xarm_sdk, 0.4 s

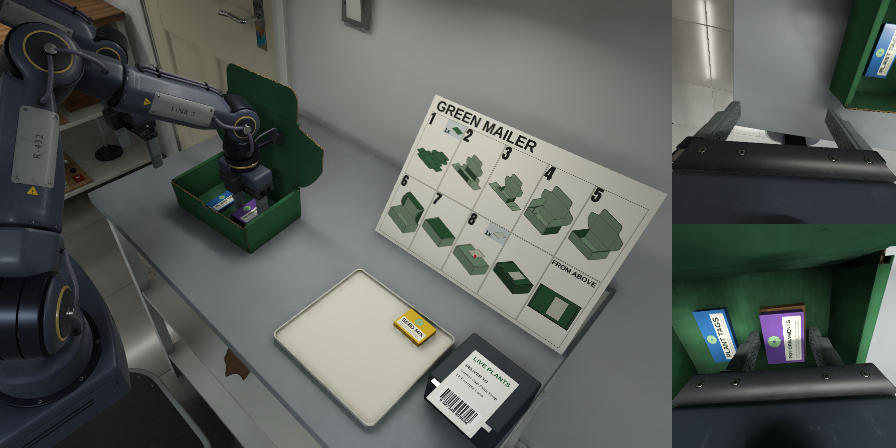R 509 -61 30, 0 -1 -100, 9 -100 0, 63. L 407 182 112, 0 0 -100, 10 -99 0, 110. Base. Camera 89 -736 711, 52 52 -68, 71 -70 1
right.set_servo_cartesian([509.4, -60.7, 30.0, 179.7, 0.1, 5.0])
right.set_gripper_position(486)
left.set_servo_cartesian([407.3, 182.0, 112.0, -179.7, 0.2, 5.8])
left.set_gripper_position(850)
base.move(0.0, 0.0, 0.0)

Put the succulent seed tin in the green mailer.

right.set_servo_cartesian([509.6, -62.2, 73.4, 179.8, 0.1, 5.0])
left.set_servo_cartesian([407.2, 182.1, 112.0, -179.6, 0.2, 5.8])
